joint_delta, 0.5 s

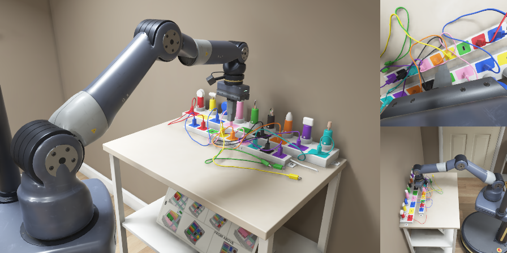R joints -29 63 34 0 86 9, 615 305 92, -4 -2 -100, -34 94 -1, 0. Torso joints 435. Base. Camera 151 -653 481, 29 88 -37, 95 -31 0

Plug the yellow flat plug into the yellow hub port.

R497521479501517433500 B500500500
